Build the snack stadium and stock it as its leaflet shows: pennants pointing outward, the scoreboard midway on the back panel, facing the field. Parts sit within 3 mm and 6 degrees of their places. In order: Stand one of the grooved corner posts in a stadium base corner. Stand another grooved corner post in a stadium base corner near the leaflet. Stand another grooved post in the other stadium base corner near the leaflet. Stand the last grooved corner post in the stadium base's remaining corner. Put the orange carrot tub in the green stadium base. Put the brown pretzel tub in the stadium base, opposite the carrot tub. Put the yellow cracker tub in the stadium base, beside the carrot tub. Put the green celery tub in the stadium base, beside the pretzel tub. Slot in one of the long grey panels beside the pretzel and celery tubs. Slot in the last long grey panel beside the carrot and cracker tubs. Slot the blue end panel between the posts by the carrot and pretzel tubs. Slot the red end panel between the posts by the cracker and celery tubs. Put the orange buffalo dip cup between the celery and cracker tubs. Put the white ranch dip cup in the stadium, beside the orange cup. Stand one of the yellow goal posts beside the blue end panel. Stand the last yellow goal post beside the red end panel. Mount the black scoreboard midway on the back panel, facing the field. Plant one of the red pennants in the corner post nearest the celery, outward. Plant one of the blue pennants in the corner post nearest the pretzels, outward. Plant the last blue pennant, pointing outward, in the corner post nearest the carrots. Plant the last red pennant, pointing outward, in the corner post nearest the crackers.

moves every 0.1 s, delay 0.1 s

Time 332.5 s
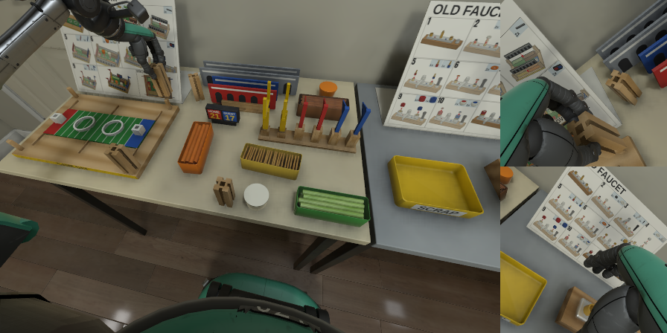C557 R624545288500600500520500598096t515488623i521606624m504606625r487607622l472604602e625531188 L435576380500600501480501402027t516471625i523428628m503429630r490460566l479461560e393547282 E513548

L496506496505505500500
L496506497504504500500
L498506498
L499506499
hold
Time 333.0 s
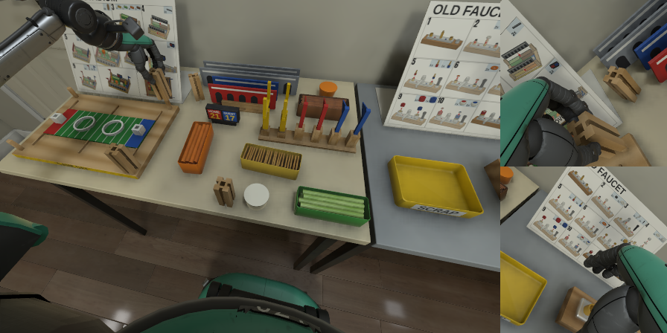C557 R624545288500600500520500598096t515488623i521606624m504606625r487607622l472604602e626531188 L433579380500600506474506404027t516471625i523428628m503429630r490460566l479461560e390547278 E513548

hold
hold
L500502500
L500505500
L500508500
L499510500
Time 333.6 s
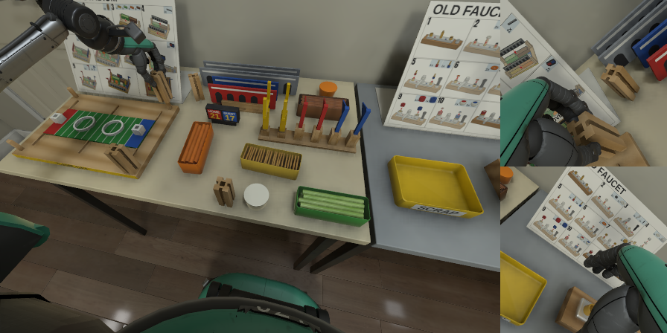C557 R624545288500600500520500598096t515488623i521606624m504606625r487607622l472604602e625531188 L433581379500600506474506403027t516471625i523428628m503429630r490460566l479461560e390547278 E513548

L499513500
L500517500
L500518500
L500516499
L500510499
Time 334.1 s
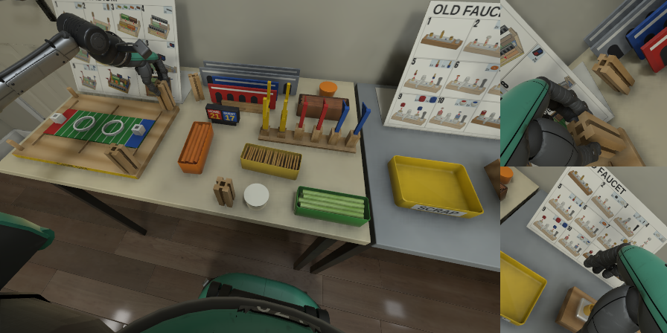C557 R624545288500600500520500598096t515488623i521606624m504606625r487607622l472604602e625531188 L433590380500600506475506403027t516471625i523428628m503429630r490460566l479461560e390549277 E513548

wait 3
L500501500t498501500i500503500m500504499
Lt499500500i500501500m500501500
Lt500501500i500499500m500499500
Li500498500m500498500
L500499500t500501500i500498500m500498500
L500495500t500502500i499497500m500498500
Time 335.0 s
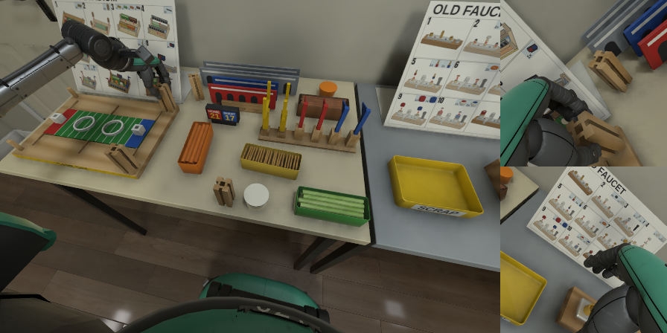C557 R624545288500600500520500598096t515488623i521606624m504606625r487607622l472604602e625531188 L433591380500600506475506403030t516472625i523427628m502428630r490460566l479461560e390550277 E513548

L500485500t500505500i499496499m500495499
L500474501t499510500i500495498m502493497
L504463504500497500500t499514500i501493498m503491497
L509458508499494499500t499510500i502496499m503495497
L516464515499488499500t500505499i501498499m502498498
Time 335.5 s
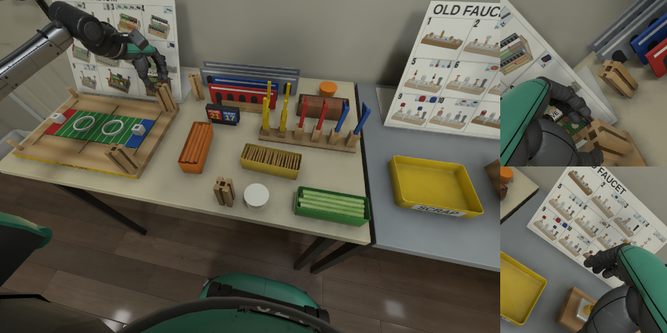C557 R624544288500600500520500598096t515488623i521606624m504606625r487607622l472604602e626531188 L434580380500600506477506403050t515484625i523419626m505419627r490460566l479461560e392548280 E513548

L522473521498483500500m501501499
L526479524498480500500i500501500
L527480525498479500500
L527481525499479500500
L527485524499480500500e541488529
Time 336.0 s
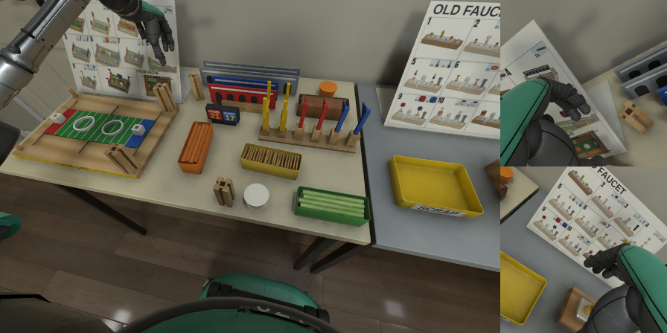C557 R624545288500600500520500598096t515488623i521606624m504606625r487607622l472604602e625531188 L445566391501600502508502400052t515486624i523419626m506419626r490460566l479461560e410548297 E513548

L524502520499482500500
L519520517499485500500
L511537510500491500500
L504543504
L499541500
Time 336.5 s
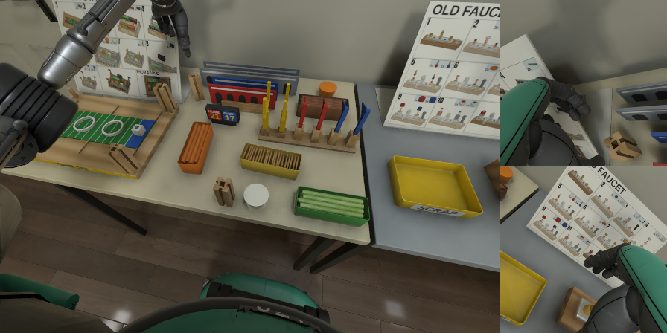C557 R624545288500600500520500598096t515488623i521606624m504606625r487607622l472604602e625531188 L455574400501600500532500405052t515486624i523420626m506419626r490460566l479461560e421549303 E513548

L499532499500500500500
L500518499
hold
hold
hold
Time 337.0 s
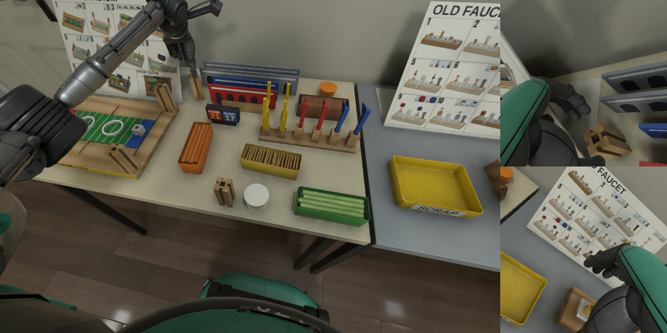C557 R624545288500600500520500598096t515488623i521606624m504606625r487607622l472604602e625531188 L455585400501600500532500405052t515486624i523420626m506419626r490460566l479461560e421553302 E513548

L497504500
L496509500
L496514500
L498517500
L499519500
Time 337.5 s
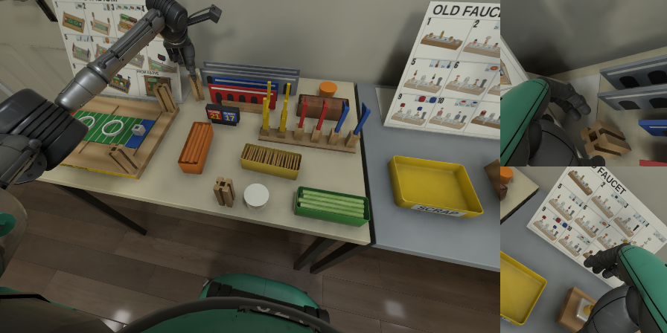C557 R624545288500600500520500598096t515488623i521606624m504606625r487607622l472604602e625531188 L453590400501600500532500405052t515486624i523420626m506419626r490460566l479461560e421555301 E513548

L500518500
L500511500
hold
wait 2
Lt501489501i498505501m498505501
Li500504501m497504502
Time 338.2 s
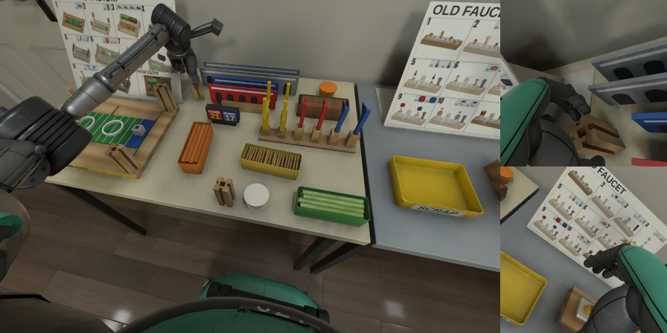C557 R624545288500600500520500598096t515488623i521606624m504606625r487607622l472604602e625531188 L453595400501600500532500405052t515486624i523420626m506419626r490460566l479461560e421557300 E513548

Lt501489500m497504501
Lt501492500i500504501m499504501
Lm500504501
L500500500i499504501m500504501
Li500504501m500504501
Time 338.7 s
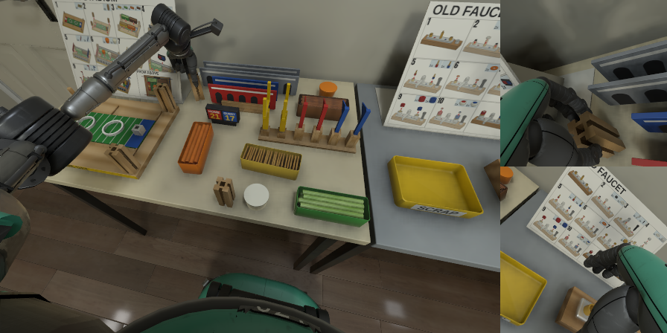C557 R624545288500600500520500598096t515488623i521606624m504606625r487607622l472604602e625531188 L453595400501600500532500405031t517472625i522426628m503426628r490460566l479461560e421557300 E513548

Li500504500m500505500
Lt500499499i500506500m500505500
Lt499500499i499508499m500506499
Lt498500499m500506499
Lt498497499i499507499m500506499
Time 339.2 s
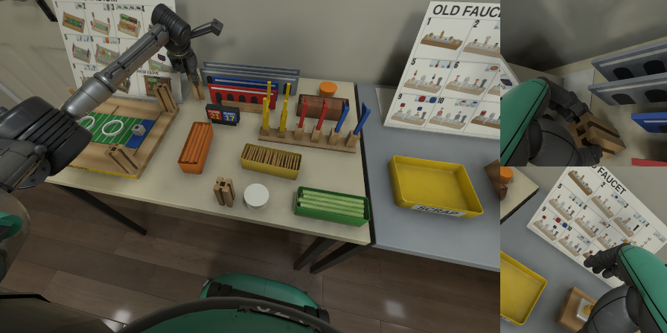C557 R624545288500600500520500598096t515488623i521606624m504606625r487607622l472604602e625531188 L453595400501600500532500405029t517475625i522432628m503432628r490460566l479461560e421557300 E513548

L500498499t499492499
L500488500t500487498
L500476500t500485498i500504499e496489502
L500466501
L499462500t499495499
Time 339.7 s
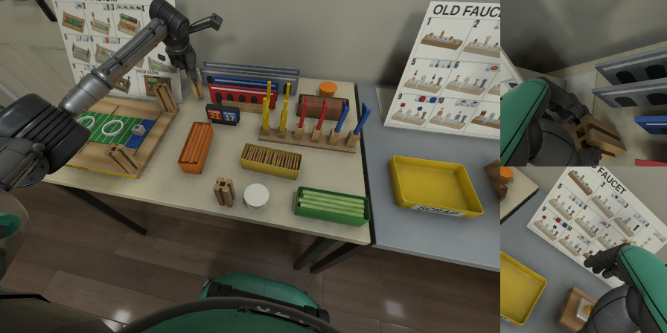C557 R624545288500600500520500598096t515488623i521606624m504606625r487607622l472604602e625531188 L454589400501600501532500405027t515474625i522432628m503432629r490460566l479461560e420553301 E513548

L500459500t499493498
L500460500t499492497
L500461501t499490497
L500461501t500487497
L500460500t500484496
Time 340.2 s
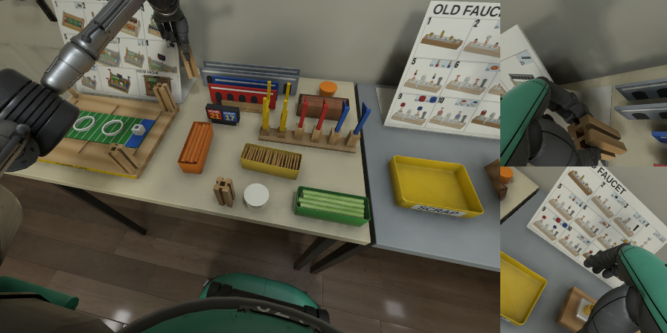C557 R624544288500600500520500598096t515488623i521606624m504606625r487607622l472604602e625531188 L453571400501600501532500405027t514475625i522433628m503432629r490460566l479461560e421547304 E513548

L501461500
L500465500
L500471500
L500483500
hold
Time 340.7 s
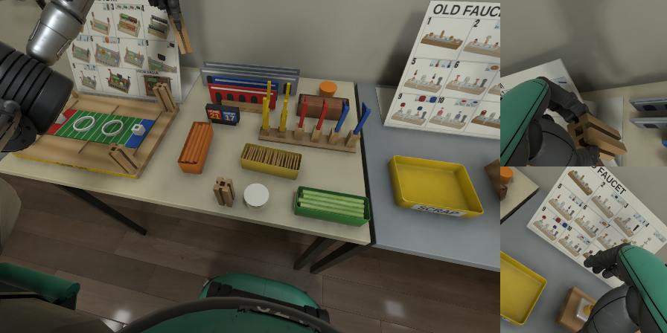C557 R624545288500600500520500598096t515488623i521606624m504606625r487607622l472604602e625531188 L453552400501600500532500405027t514473624i522432628m503431629r490460566l479461560e425539307 E513548

hold
hold
B500502500
B499509500
B497520500
B495531500
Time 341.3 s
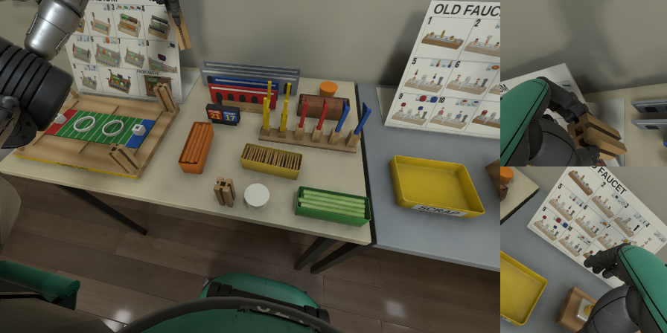C557 R623545288500600500520500598096t515488623i521606624m504606625r487607622l472604602e624531188 L453551400501600500532500405027t514473624i522432628m503431629r490460566l479461560e424538307 E513548

L494501500501500499500 B494540500
B493548500
B493554500
L500499500 B492557500
B492558500
